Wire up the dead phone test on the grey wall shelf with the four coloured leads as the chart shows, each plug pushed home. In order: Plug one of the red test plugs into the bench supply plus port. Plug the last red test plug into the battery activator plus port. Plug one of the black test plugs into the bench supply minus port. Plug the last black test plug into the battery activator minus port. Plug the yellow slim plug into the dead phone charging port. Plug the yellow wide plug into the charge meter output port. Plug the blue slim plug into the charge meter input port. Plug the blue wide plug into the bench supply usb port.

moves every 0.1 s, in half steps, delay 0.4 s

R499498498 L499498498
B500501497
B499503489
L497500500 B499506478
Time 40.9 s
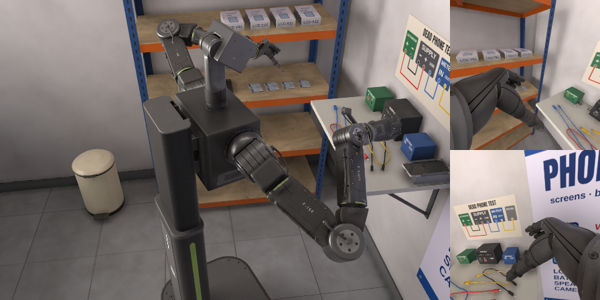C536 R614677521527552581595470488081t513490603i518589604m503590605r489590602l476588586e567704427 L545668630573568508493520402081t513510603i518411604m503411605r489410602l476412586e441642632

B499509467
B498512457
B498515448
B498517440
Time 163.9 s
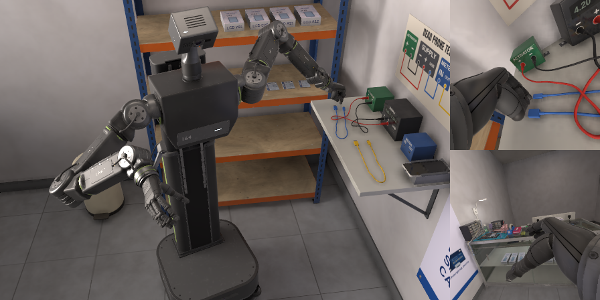C536 R465677434579552469483470406081t513490603i518589604m503590605r489590602l476588586e372704485 L624742665522597498410520462000t518463568i515460605m505463563r492467556l481468550e541652648

L499516498500484500500
L497516500501484502500
L496516501501486502500
L487512500500488500500
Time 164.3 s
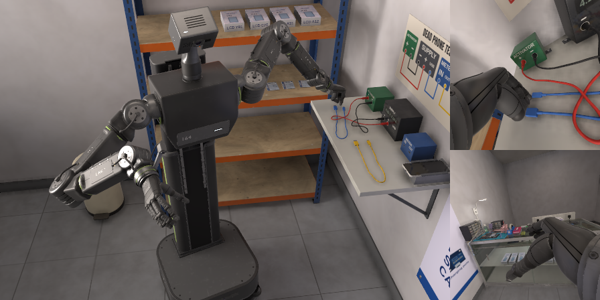C536 R465677434579552469483470406081t513490603i518589604m503590605r489590602l476588586e372704485 L624744665522597500413520456000t518463568i515460605m505463563r492467556l481468550e544652647

L476508499500492500500
L466502499e485492504
L459500500e475488507
L454498501
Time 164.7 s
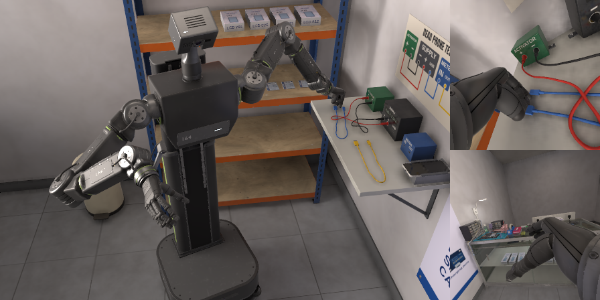C536 R465677434579552469483470406081t513490603i518589604m503590605r489590602l476588586e372704485 L624747665522598502417519448000t518463568i515460605m505463563r492467556l481468550e548652645

L455498498
L462492497
L476484499
L513474500
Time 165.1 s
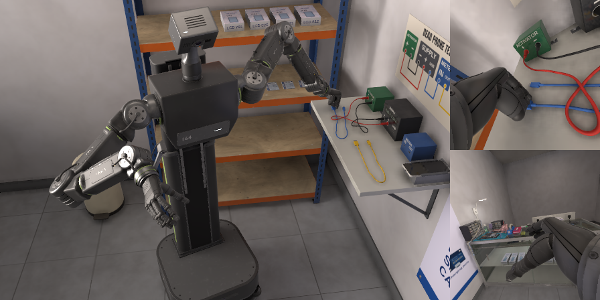C536 R465677434579552469483470406081t513490603i518589604m503590605r489590602l476588586e372704485 L619748665522598503419520445000t518463568i515460605m505463563r492467556l481468550e546651646

L550470501
L584478499
L600492500
L587510500
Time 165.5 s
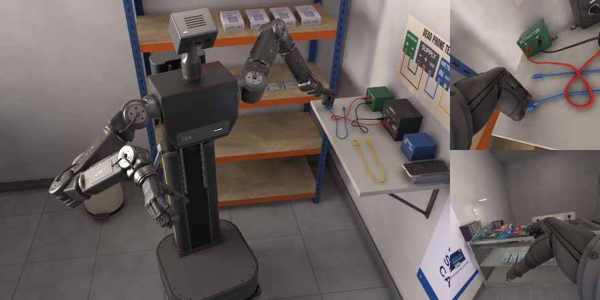C536 R465677434579552469483470406081t513490603i518589604m503590605r489590602l476588586e372704485 L613747665522598503419520445000t518463568i515460605m505463563r492467556l481468550e541649647

L563522499
L526526497
L495522497
L472512497
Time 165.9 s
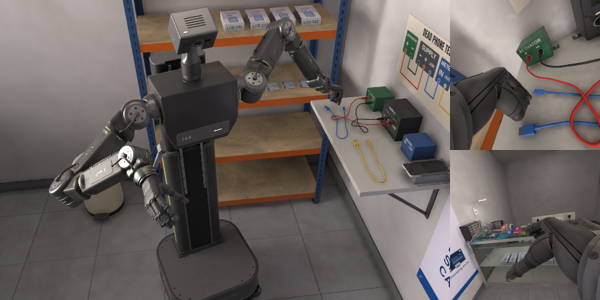C536 R465677434580552469483470406081t513490603i518589604m503590605r489590602l476588586e372704485 L624744665521598502419519445000t518463568i515460605m505463563r492467556l481468550e550648643

L461504496
L457500494
L459494494
L474472493500498500500
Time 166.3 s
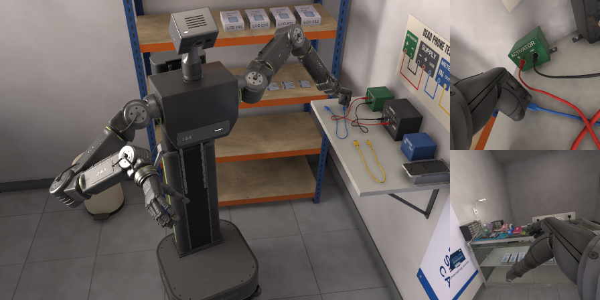C536 R465677434579552469484470406081t513490603i518589604m503590605r489590602l476588586e372704485 L631748665521598502419519445000t518463568i515460605m505463563r492467556l481468550e556653641

L491446489500496503500
L494420477501492507500
L490404459500486510500
L483396447501482514500
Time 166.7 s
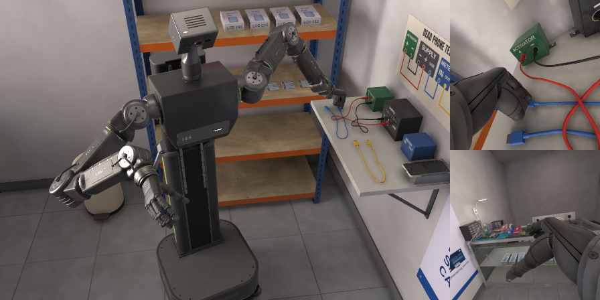C536 R465677434579552469483470406081t513490603i518589604m503590605r489590602l476588586e372704485 L625748664522598503419520445000t518463568i515460605m505463563r492467556l481468550e550652644

L481394444501482514500
L480402447501482514500
L483412453500484513500
L486434463500488510500
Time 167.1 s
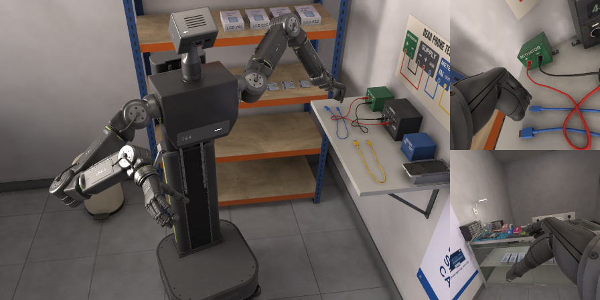C536 R465677434579552469483470406081t513490603i518589604m503590605r489590602l476588586e372704485 L623736661519598504421517441000t518463568i515460605m505463563r492467556l481468550e551638638

L492452473499492506500
L496474485
hold
hold
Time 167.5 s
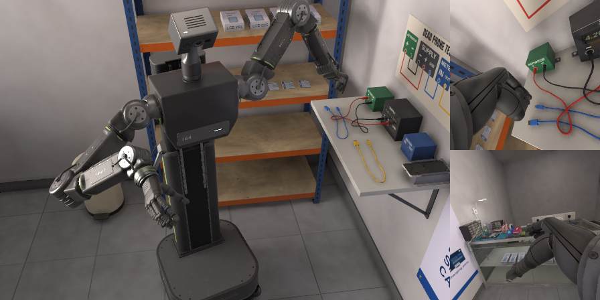C536 R465678434579552469483470406081t513490603i518589604m503590605r489590602l476588586e372704485 L619719652510599507427512433000t518463568i515460605m505463563r492467556l481468550e556619619

hold
hold
hold
hold
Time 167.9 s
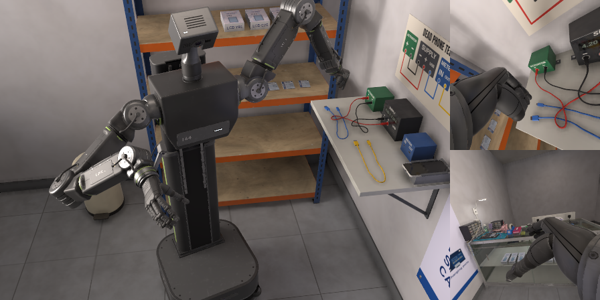C536 R465678434579552469483470406081t513490603i518589604m503590605r489590602l476588586e372704485 L618713648507599507429510430000t518463568i515460605m505463563r492467556l481468550e557613609

hold
L497498502
hold
hold
L497500502
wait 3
L499506486495502504500
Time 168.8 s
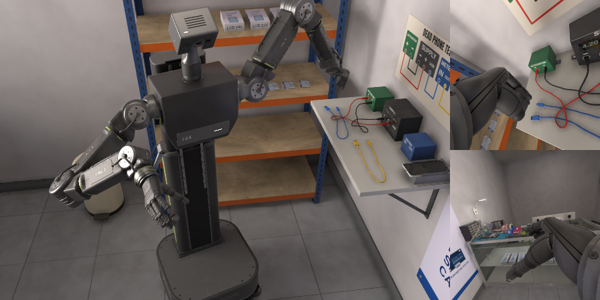C536 R465678434579552469483470406081t513490603i518589604m503590605r489590602l476588586e372704485 L618713648507599507429510430000t518463568i515460605m505463563r492467556l481468550e557613609

L499538424477514510500e514506492
L487582311449538523500e522514498
L453608184416564536500e526524507
L396590097393584552500e530530509
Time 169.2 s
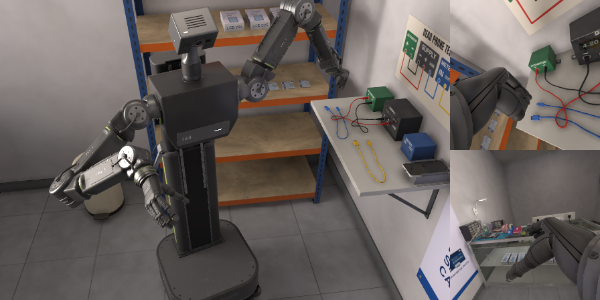C536 R465677434579552469483470406081t513490603i518589604m503590605r489590602l476588586e372704485 L618713648507599507429510430000t518463568i515460605m505463563r492467556l481468550e557613609

L335538082388594561500e530534512
L305480141395590558500e526530513
L326450250421572545500e518524513
L386456366451544529500
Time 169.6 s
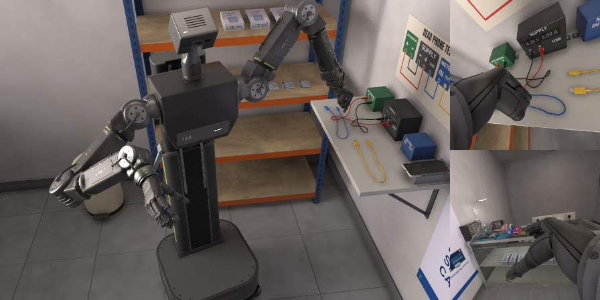C536 R465677434579552469483470406081t513490603i518589604m503590605r489590602l476588586e372704485 L614727611490596475415479452000t518463568i515460605m505463563r492467556l481468550e560615608

L445474447476522514500
hold
hold
hold
